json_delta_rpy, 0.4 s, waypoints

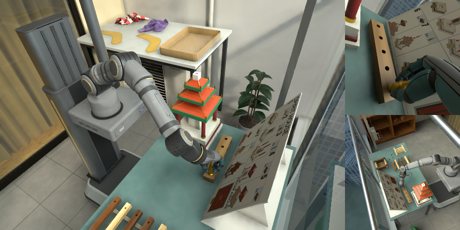R 613 -63 49, 0 0 -100, 70 71 0, 13, tips 13 25 105, 18 52 106, 3 50 106. Camera 784 -498 708, -44 62 -66, 85 52 -8

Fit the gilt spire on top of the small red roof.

{"arm": {"position": {"x": -0.1, "y": -0.1, "z": -1.4}, "grip": 0.00, "thumb": {"thumb_x": 1.0, "thumb_y": 7.0, "thumb_z": -2.0}, "index": {"index_x": 0.2, "index_y": -4.6, "index_z": -2.0}, "middle": {"middle_x": -0.1, "middle_y": -2.7, "middle_z": -1.1}}}
